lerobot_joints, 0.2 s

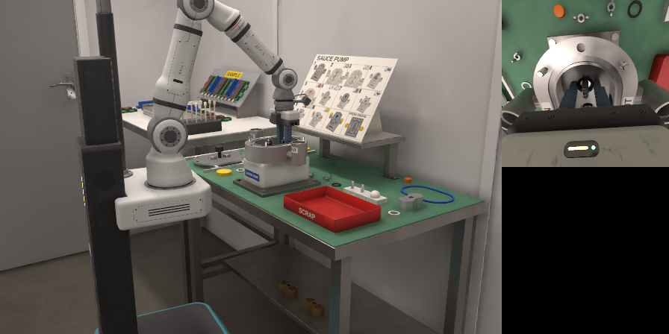R joints 5 10 125 0 45 -13, 453 -33 135, -1 0 -100, 15 -99 0, 29. Torso joints 420. Base. Camera -307 -1525 529, 38 89 -27, 92 -40 -2
{"j1.pos": 4.8, "j2.pos": 10.4, "j3.pos": 125.2, "j4.pos": 0.2, "j5.pos": 44.7, "j6.pos": -13.5, "grip.pos": 27, "t1.pos": 419.5, "forward.pos": 0.0, "left.pos": 0.0, "turn_left.pos": 0.0}

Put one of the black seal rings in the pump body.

{"j1.pos": 4.8, "j2.pos": 10.6, "j3.pos": 125.3, "j4.pos": 0.1, "j5.pos": 44.4, "j6.pos": -13.5, "grip.pos": 20, "t1.pos": 419.6, "forward.pos": 0.2, "left.pos": 0.0, "turn_left.pos": 0.0}
